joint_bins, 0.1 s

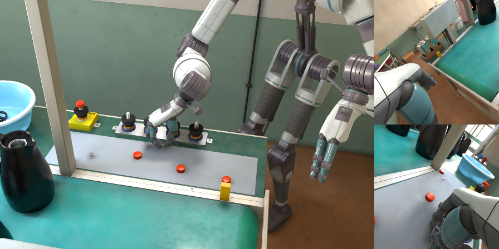R joints 44 17 -50 102 -6 -100 79, 650 -33 21, 0 1 -100, 83 -55 -1, 10, tips 22 42 154, 34 72 155, 9 73 155. L joints 14 39 27 128 34 -96 21, 516 522 251, 0 0 -100, -94 -34 0, 119, tips 21 14 152, 30 -130 154, 6 -130 154. Torso joints 513. Base. Camera 1368 933 992, -53 -61 -59, -77 64 3

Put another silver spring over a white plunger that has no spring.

128 128 128 128 128 128 128 15 128 128 128 128 127 128 128 128 128 128 128 128 128 128 128 128 255 128 128 128 128 128 128 128 128 128 128 128 128 128
